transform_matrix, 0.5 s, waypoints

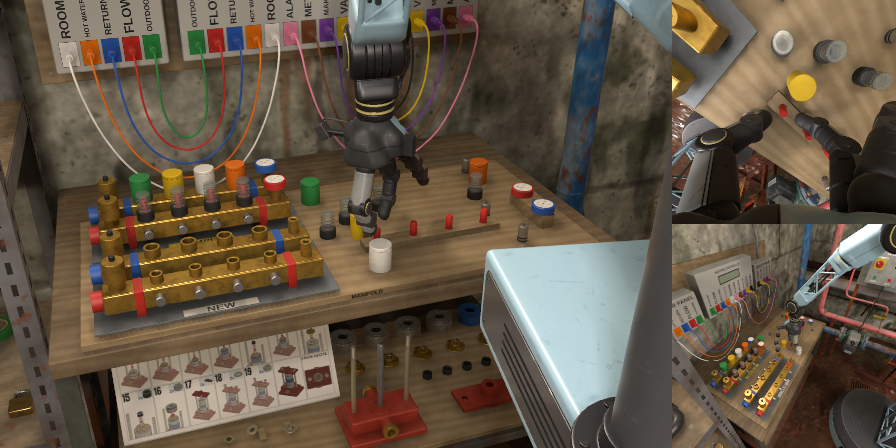R 713 246 74, 4 -3 -100, 83 -55 5, 30, tips 0 -28 176, 30 123 158, 0 25 178, -30 124 157. Camera -328 396 630, 88 -7 -48, -9 -100 -2
matrix: 0.551 0.833 0.045 0.713 0.834 -0.550 -0.030 0.246 0.000 0.054 -0.999 0.074; gripper: 0.030; thumb: 0.000 -0.028 0.176; index: 0.030 0.123 0.158; middle: 0.000 0.025 0.178; ring: -0.030 0.124 0.157

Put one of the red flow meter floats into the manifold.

matrix: 0.551 0.833 0.046 0.713 0.834 -0.551 -0.029 0.247 0.001 0.055 -0.998 0.049; gripper: 0.012; thumb: 0.000 -0.019 0.176; index: 0.030 0.125 0.157; middle: 0.000 0.016 0.178
